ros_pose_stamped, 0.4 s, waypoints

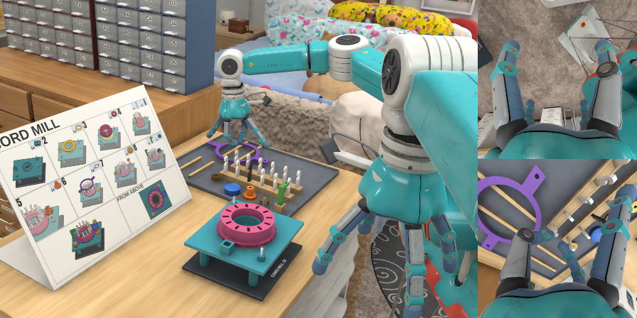R 385 -644 820, -11 9 -99, 63 78 0, 12, tips 0 -15 121, 92 0 112, 0 10 119, -93 0 112. L 304 160 1045, 0 0 -100, 0 -100 0, 126, tips 0 73 123, 73 0 123, 0 -73 123, -73 0 123. Base. Camera 520 581 1380, -10 -89 -44, -99 9 5
right_pose: {position: {x: 0.3848, y: -0.6443, z: 0.8204}, orientation: {x: -0.332, y: -0.940, z: -0.022, w: 0.067}}
right_gripper: {position: 0.0116}
right_thumb: {thumb_x: 0.0000, thumb_y: -0.0150, thumb_z: 0.1207}
right_index: {index_x: 0.0921, index_y: 0.0000, index_z: 0.1122}
right_middle: {middle_x: 0.0000, middle_y: 0.0099, middle_z: 0.1190}
right_ring: {ring_x: -0.0927, ring_y: 0.0000, ring_z: 0.1117}
left_pose: {position: {x: 0.3036, y: 0.1600, z: 1.0448}, orientation: {x: -1.000, y: 0.000, z: 0.000, w: 0.000}}
left_gripper: {position: 0.1261}
left_thumb: {thumb_x: 0.0000, thumb_y: 0.0727, thumb_z: 0.1231}
left_index: {index_x: 0.0728, index_y: 0.0000, index_z: 0.1231}
left_middle: {middle_x: 0.0000, middle_y: -0.0728, middle_z: 0.1231}
left_ring: {ring_x: -0.0728, ring_y: 0.0000, ring_z: 0.1231}
base: {forward: 0.0000, left: 0.0000, turn_left: 0.000}

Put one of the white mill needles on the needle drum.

right_pose: {position: {x: 0.3850, y: -0.6441, z: 0.8206}, orientation: {x: -0.332, y: -0.941, z: -0.022, w: 0.067}}
right_gripper: {position: 0.0261}
right_thumb: {thumb_x: 0.0000, thumb_y: -0.0203, thumb_z: 0.1230}
right_index: {index_x: 0.0966, index_y: 0.0000, index_z: 0.1080}
right_middle: {middle_x: 0.0000, middle_y: 0.0193, middle_z: 0.1226}
right_ring: {ring_x: -0.0960, ring_y: 0.0000, ring_z: 0.1085}
left_pose: {position: {x: 0.3038, y: 0.1600, z: 1.0447}, orientation: {x: -1.000, y: 0.000, z: 0.000, w: 0.000}}
